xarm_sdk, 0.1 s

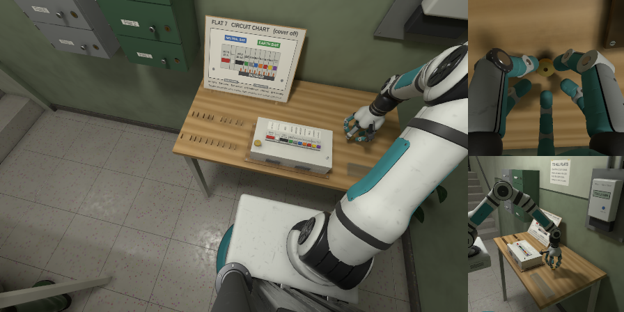R 570 -197 46, 0 -1 -100, 88 48 0, 40, tips 0 -28 146, 27 -9 147, 17 23 147, -16 23 147, -27 -9 147. Base. Camera 3 200 760, 43 10 -90, 23 -97 0
arm.set_servo_cartesian([569.8, -196.6, 46.3, 180.0, 0.4, 118.9])
arm.set_gripper_position(216)
arm.move_thumb(0.0, -28.1, 146.4)
arm.move_index(27.0, -8.7, 146.9)
arm.move_middle(16.5, 22.5, 146.6)
arm.move_ring(-16.3, 23.2, 146.8)
arm.move_little(-26.9, -8.7, 146.6)
base.move(0.0, 0.0, 0.0)

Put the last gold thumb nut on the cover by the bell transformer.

arm.set_servo_cartesian([569.8, -196.8, 46.2, 180.0, 0.3, 119.2])
arm.move_thumb(0.0, -28.4, 146.6)
arm.move_index(27.1, -8.7, 146.9)
arm.move_middle(16.5, 22.4, 146.7)
arm.move_ring(-16.1, 23.2, 146.9)
arm.move_little(-26.6, -8.6, 146.5)
base.move(-0.2, 0.0, 0.0)
